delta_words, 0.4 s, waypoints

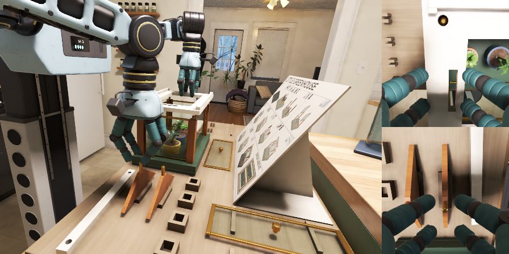R -92 185 383, 0 100 0, -97 0 23, 18, tips 19 -18 131, 19 17 131, -19 17 131, -19 -17 131. L -1 99 724, 0 100 1, -23 1 -97, 32, tips 19 24 130, 19 -24 131, -19 -24 130, -19 24 130. Base. Camera 295, 2 30 95, 100 -7 0

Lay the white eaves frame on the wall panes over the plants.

R right 0 open 1t500500501i500500500m500500500r500499500 L down 4 tipnear 1 close 15t500475490i500536482m500536481r500464482 B500500500
